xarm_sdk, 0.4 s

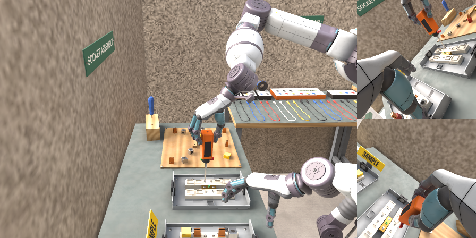R 684 98 1077, 4 0 -100, 98 21 4, 36, tips 21 29 153, 34 86 155, 9 86 154. L 555 345 971, 32 -4 -95, -84 45 -30, 119, tips 21 14 152, 30 -130 154, 6 -130 154. Base. Camera 698 1068 1592, 9 -91 -41, -100 -9 -1
right.set_servo_cartesian([683.7, 97.6, 1077.4, 177.6, 0.6, 102.0])
right.set_gripper_position(259)
right.move_thumb(21.0, 29.4, 153.2)
right.move_index(34.0, 86.2, 154.7)
right.move_middle(9.3, 86.1, 154.4)
left.set_servo_cartesian([555.1, 345.0, 970.9, -162.6, 6.4, -116.1])
left.set_gripper_position(850)
left.move_thumb(21.5, 13.6, 151.9)
left.move_index(29.9, -129.6, 153.6)
left.move_middle(5.8, -130.2, 154.5)
base.move(0.0, 0.0, 0.0)

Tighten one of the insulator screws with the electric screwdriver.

right.set_servo_cartesian([684.2, 96.4, 1068.1, 177.9, 0.8, 101.9])
right.set_gripper_position(155)
right.move_thumb(23.1, 48.5, 149.2)
right.move_index(32.9, 76.7, 152.5)
right.move_middle(8.6, 76.6, 151.4)
left.set_servo_cartesian([556.8, 345.3, 970.9, -162.6, 6.4, -116.1])
left.move_middle(5.8, -130.1, 154.5)
base.move(0.2, -0.1, 0.0)
